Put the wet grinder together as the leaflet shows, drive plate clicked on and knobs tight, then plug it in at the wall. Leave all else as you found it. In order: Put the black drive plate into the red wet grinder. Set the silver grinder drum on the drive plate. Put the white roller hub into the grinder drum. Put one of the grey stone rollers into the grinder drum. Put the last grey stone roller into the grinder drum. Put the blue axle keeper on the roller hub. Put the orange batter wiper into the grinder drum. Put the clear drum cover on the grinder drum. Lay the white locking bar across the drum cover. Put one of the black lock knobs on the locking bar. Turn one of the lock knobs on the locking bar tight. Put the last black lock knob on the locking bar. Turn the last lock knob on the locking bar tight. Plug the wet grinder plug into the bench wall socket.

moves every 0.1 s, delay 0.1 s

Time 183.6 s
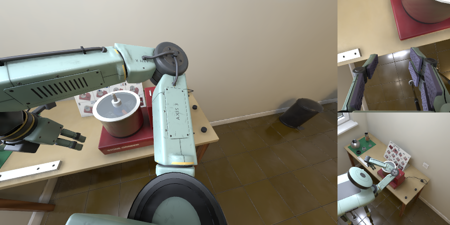C547 R415584294491596527599512490058e494535329 E508547

R472519481496517502500e459511498
R471519483496517502500e459516499
R470520486496517502500
R468520488496517502500
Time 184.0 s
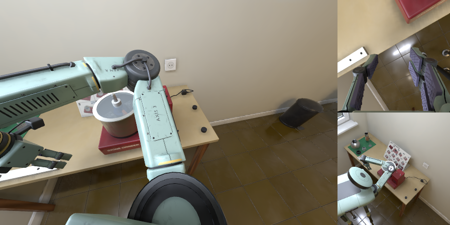C547 R402593287496597523592512464058e476540328 E508547

R466519491496517502500
R466519495496517502500
R464520498495517502500e473510491
R463519500496517502500
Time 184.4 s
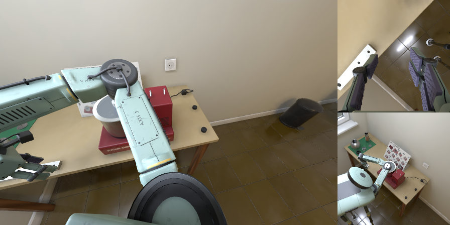C547 R387602284500599517579510440058e462544324 E508547

R462518503496517502500
R460519505496517502500
R459520507496517503500e475515488
R459519508496517503500e475514486
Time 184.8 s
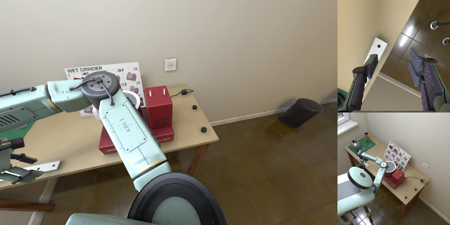C547 R369611286502599511560507421058e450551319 E508547

R459518508496517502500e474517484
R459519508496516502500e474517482
R459519507497516503500
R460518507497517503500
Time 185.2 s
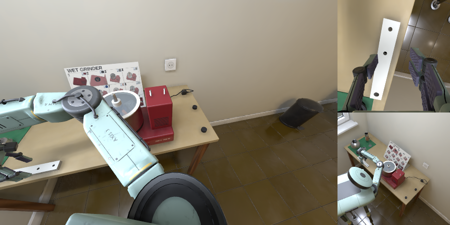C547 R351619289502600504538503407058e437559310 E508547

R465516507497514502500
R473512506498511502500
R485506504499506502500
hold
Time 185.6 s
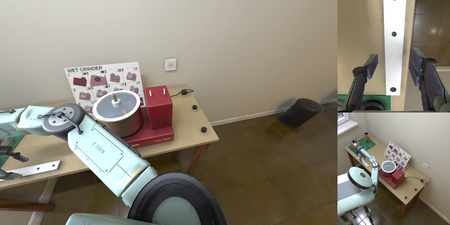C547 R340624291501600500522500402058e429565301 E508547

hold
hold
hold
hold
R500509499
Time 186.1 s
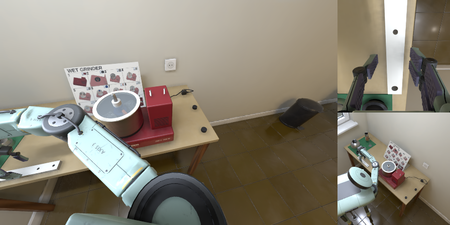C547 R340624291500600500522500402058e429565302 E508547

R499518498
R499521498e499508500
R500518500e500506501
R501513500e501506502
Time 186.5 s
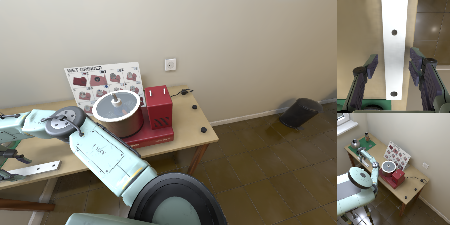C547 R340631290501600500522500402058e429568302 E508547

R500510500e499504500
R500505500
hold
hold
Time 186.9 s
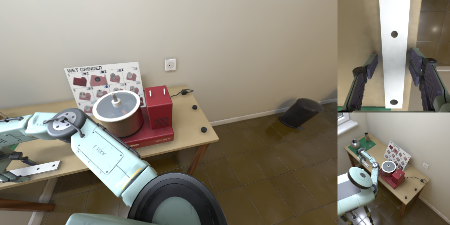C547 R340635290500600500522500402058e429569302 E508547

R500500500500500500469
hold
hold
hold
